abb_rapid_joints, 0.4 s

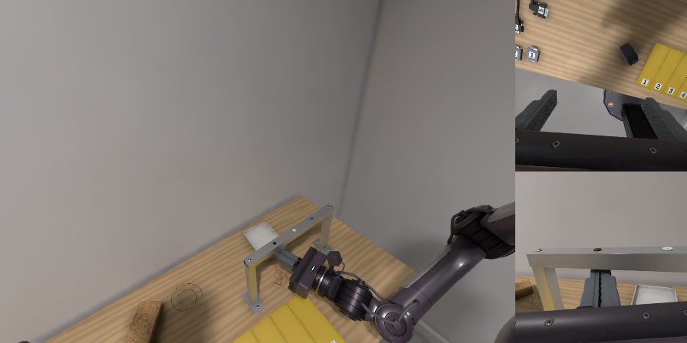R joints 13 37 -79 98 69 -7 31, 497 -116 152, 99 11 5, 11 -99 -1, 1. L joints -23 129 27 115 -71 31 138, 423 322 344, 0 0 -100, 0 -100 0, 110. Torso joints 811. Base. Camera 245 194 671, 59 -60 -55, -73 -68 -4
T_ROB_R: MoveAbsJ [13.2,36.9,-79.4,97.7,68.9,-7.0,31.4], vmax, fine, tool0;
T_ROB_R: g_MoveTo 0.9;
T_ROB_L: MoveAbsJ [-23.4,129.5,27.2,115.2,-71.2,31.0,137.9], vmax, fine, tool0;
T_ROB_L: g_MoveTo 110.0;
Set_torso [810.9];
Set_base [0.0,0.0,0.0];

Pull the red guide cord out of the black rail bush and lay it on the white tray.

T_ROB_R: MoveAbsJ [18.8,47.3,-82.6,99.2,56.0,0.8,42.4], vmax, fine, tool0;
T_ROB_R: g_MoveTo 0.0;
T_ROB_L: MoveAbsJ [-23.7,129.5,27.1,115.1,-71.0,30.9,137.8], vmax, fine, tool0;
Set_torso [811.8];
Set_base [0.1,-0.1,0.0];
